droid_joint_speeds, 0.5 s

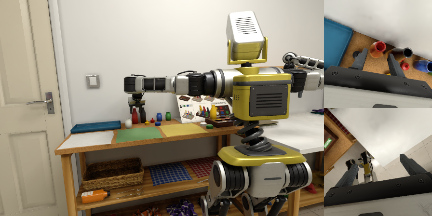R joints 101 94 -72 132 -71 111 -124, 260 -360 192, 0 0 -100, -26 -97 0, 110. L joints 97 74 -102 78 -104 54 -150, 547 547 95, 53 20 -82, 35 -94 0, 53. Torso joints 349. Base. Camera -730 395 301, 99 -3 -15, -4 -100 -4

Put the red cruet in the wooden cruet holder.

[0.00, 0.00, 0.00, 0.00, 0.00, 0.00, 0.00, 0.00, -0.12, -0.13, -0.01, -0.22, 0.07, -0.15, -0.07, 0.52, 0.000, 0.000, 0.000, 0.000]
